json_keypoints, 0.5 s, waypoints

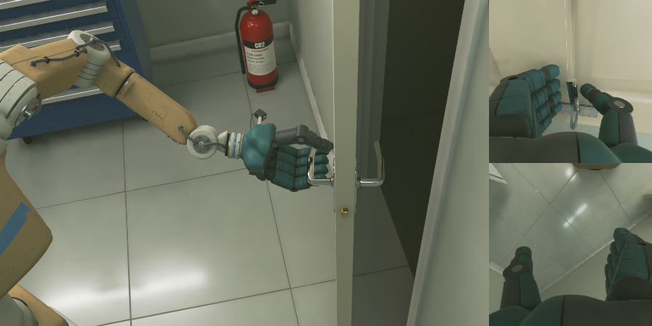R 663 -240 967, 0 0 -100, 0 100 0, 156, tips 0 -96 181, 43 93 184, 14 93 184, -14 93 184, -43 93 184. L 364 693 1013, 86 49 -16, 14 8 99, 39, tips 0 34 180, 43 -31 184, 14 -31 184, -14 -31 184, -43 -31 184. Camera 891 -87 2162, -44 45 -77, 80 59 -12
{"right": {"points": [663.0, -239.9, 1086.8, 662.8, -328.5, 967.1, 662.6, -152.1, 966.5], "thumb": [0.0, -95.8, 180.6], "index": [42.7, 92.8, 183.7], "middle": [14.2, 92.8, 183.7], "ring": [-14.2, 92.8, 183.7], "little": [-42.7, 92.8, 183.7]}, "left": {"points": [261.3, 634.5, 1032.3, 368.4, 695.5, 1042.0, 359.9, 690.8, 983.3], "thumb": [0.0, 34.0, 180.3], "index": [42.7, -31.3, 183.6], "middle": [14.2, -31.3, 183.6], "ring": [-14.2, -31.3, 183.6], "little": [-42.7, -31.3, 183.6]}}

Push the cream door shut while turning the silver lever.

{"right": {"points": [662.1, -241.2, 1087.1, 661.8, -329.8, 967.4, 661.7, -153.4, 966.8]}, "left": {"points": [272.8, 637.0, 990.6, 379.4, 699.0, 1000.5, 373.9, 689.0, 941.7], "thumb": [0.0, 34.0, 180.0], "index": [42.7, -31.4, 183.0], "middle": [14.2, -31.4, 183.0], "ring": [-14.2, -31.4, 183.0], "little": [-42.7, -31.4, 183.0]}}
